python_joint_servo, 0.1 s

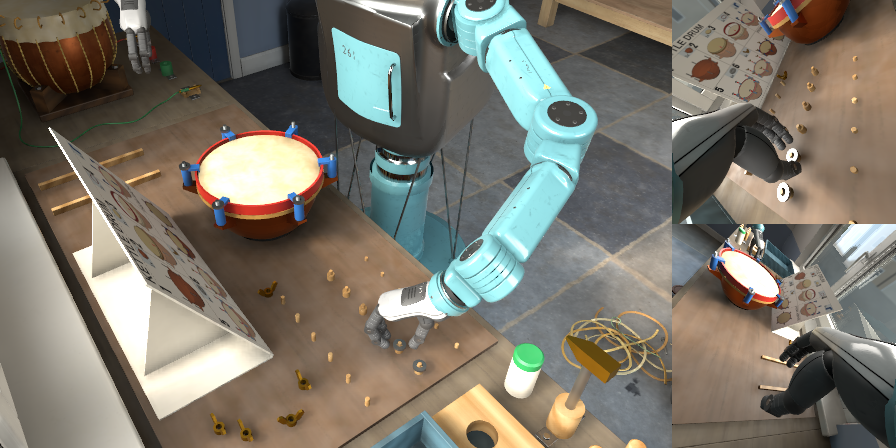R joints 68 71 -34 107 99 -80 -21, 499 -330 211, 0 0 -100, 62 79 0, 60, tips 15 9 124, 21 84 125, 4 84 125. L joints 81 63 -75 56 121 -65 -74, 574 463 37, 1 -1 -100, -57 82 -1, 29, tips 14 -25 125, 24 -68 125, 6 -69 126. Torso joints 188. Base. Camera 1046 800 790, -52 -53 -67, -71 71 -1
right.servo_j([1.195, 1.247, -0.592, 1.870, 1.732, -1.390, -0.359])
right.gripper.move(0.060)
right.move_thumb(0.015, 0.009, 0.124)
right.move_index(0.021, 0.084, 0.125)
right.move_middle(0.004, 0.084, 0.125)
left.servo_j([1.417, 1.096, -1.316, 0.986, 2.114, -1.136, -1.288])
left.gripper.move(0.029)
left.move_thumb(0.014, -0.025, 0.125)
left.move_index(0.024, -0.068, 0.125)
left.move_middle(0.006, -0.069, 0.126)
torso.move(0.188)
base.move(0.000, 0.000, 0.000)

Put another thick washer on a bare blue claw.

right.move_index(0.021, 0.083, 0.125)
right.move_middle(0.004, 0.085, 0.125)
left.servo_j([1.401, 1.088, -1.313, 0.974, 2.118, -1.127, -1.302])
left.move_thumb(0.015, -0.025, 0.125)
